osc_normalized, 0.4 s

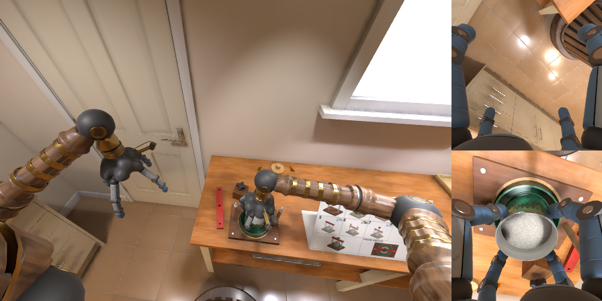R 488 -91 960, 1 0 -100, 51 86 1, 90, tips 0 -55 179, 55 1 179, -1 55 179, -55 0 179. L 444 386 1194, 0 0 -100, 0 -100 0, 195, tips 0 110 179, 110 0 179, 0 -110 179, -110 0 179. Base. Camera 117 11 1749, 70 8 -71, 11 -99 0

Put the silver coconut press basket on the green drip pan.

[0.002, 0.004, 0.067, 0.000, 0.000, 0.000, 0.03, 0.000, -0.088, 0.019, 0.125, -0.007, 0.027, 0.000, 0.138, 0.034, -0.126, -0.012, 0.033, 0.000, 0.000, 0.000, 0.000, 0.000, 0.000, -1.00, 0.000, 0.000, 0.000, 0.000, 0.000, 0.000, 0.000, 0.000, 0.000, 0.000, 0.000, 0.000, 0.000, 0.000, 0.000]
